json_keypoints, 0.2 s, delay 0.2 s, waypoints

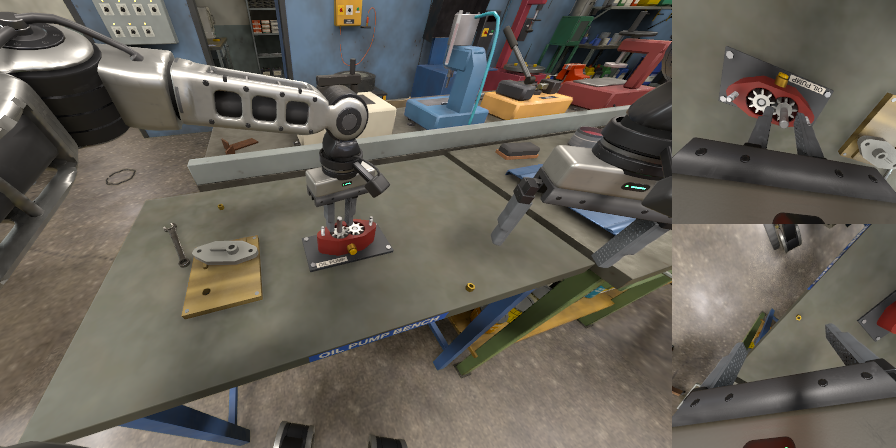R 350 -250 170, 0 0 -100, 20 98 0, 110. L 459 41 81, 0 0 -100, -52 85 0, 30. Base. Head 7 43. Camera 122 9 393, 72 8 -69, 11 -99 0
{"right": {"points": [350.0, -249.9, 289.8, 337.1, -313.6, 169.8, 363.5, -186.3, 169.7]}, "left": {"points": [458.2, 40.1, 201.3, 445.4, 62.1, 81.3, 471.7, 19.1, 81.2]}, "base": [0.0, 0.0, 0.000], "head": [0.115, 0.755]}

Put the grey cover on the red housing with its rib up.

{"right": {"points": [349.8, -250.1, 290.0, 336.9, -313.9, 170.1, 363.3, -186.6, 170.0]}, "left": {"points": [456.7, 60.1, 251.3, 439.2, 83.5, 131.4, 473.4, 37.4, 131.1]}, "base": [-0.8, -0.1, 0.001], "head": [0.102, 0.752]}
